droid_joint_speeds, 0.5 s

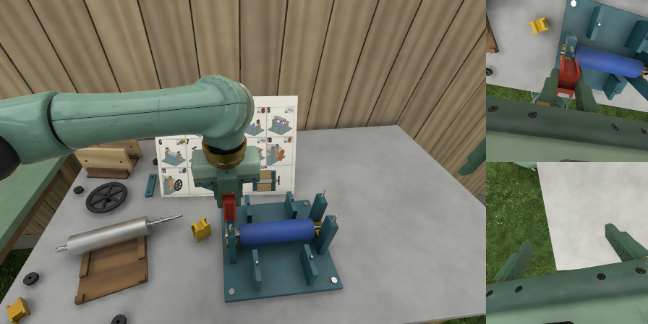R joints 140 92 -109 126 -131 141 -117, 321 -417 304, 1 0 -100, 99 15 1, 110. L joints 98 12 -90 98 126 -109 -59, 431 -7 203, 1 0 -100, 1 -100 0, 25. Torso joints 325. Base. Head -6 43. Camera 153 -8 567, 73 -7 -68, -10 -100 0

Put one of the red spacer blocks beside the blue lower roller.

[0.00, 0.00, 0.00, 0.00, 0.00, 0.00, 0.00, 0.00, -0.06, 0.00, -0.01, -0.01, -0.05, 0.02, -0.03, 0.84, 0.000, 0.000, 0.000, 0.000, 0.00, 0.00]
